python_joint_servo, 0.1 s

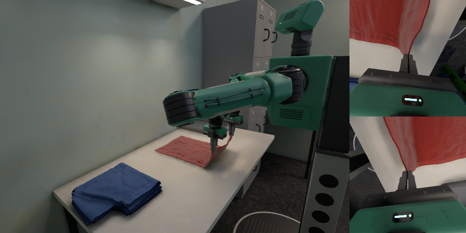R joints 82 21 -106 128 -111 81 23, 352 -28 128, 4 0 -100, 100 -6 4, 4. L joints 82 55 -109 139 64 -77 -6, 362 212 128, 5 0 -100, -100 5 -5, 3. Torso joints 710. Base. Camera 0 1029 572, 57 -77 -29, -81 -58 -4
right.servo_j([1.422, 0.373, -1.855, 2.238, -1.934, 1.408, 0.407])
right.gripper.move(0.004)
left.servo_j([1.432, 0.965, -1.906, 2.419, 1.121, -1.338, -0.099])
left.gripper.move(0.003)
torso.move(0.710)
base.move(0.000, 0.000, 0.000)

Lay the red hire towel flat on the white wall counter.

right.servo_j([1.386, 0.357, -1.887, 2.254, -1.999, 1.407, 0.454])
right.gripper.move(0.006)
left.servo_j([1.387, 0.968, -1.931, 2.433, 1.051, -1.327, -0.070])
left.gripper.move(0.000)
